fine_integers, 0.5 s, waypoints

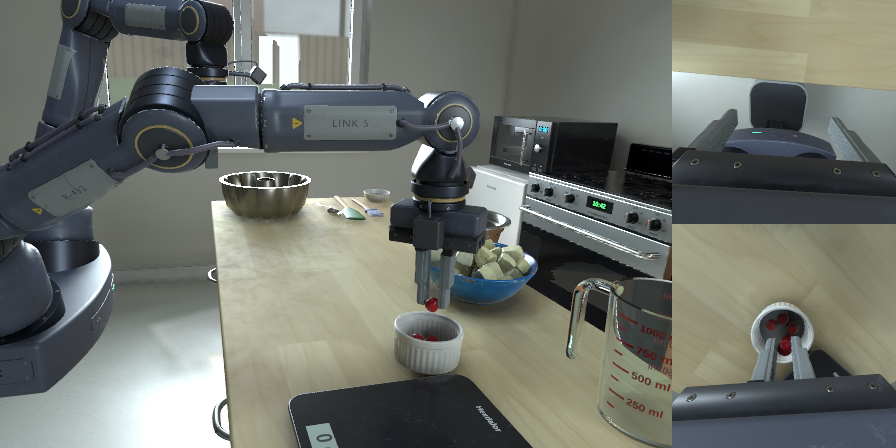R 646 -396 88, 3 -1 -100, 72 -70 3, 17. L 377 -22 219, 0 0 -100, 0 -100 0, 110. Camera 364 -919 344, 26 93 -27, 96 -26 3
64564,-39606,8850,28730,12178,433,1676,37695,-2155,21864,-31400,7,36,11000

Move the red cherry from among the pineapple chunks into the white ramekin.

64309,-39763,7850,28725,12166,428,1491,37695,-2144,21834,-31408,7,18,11000
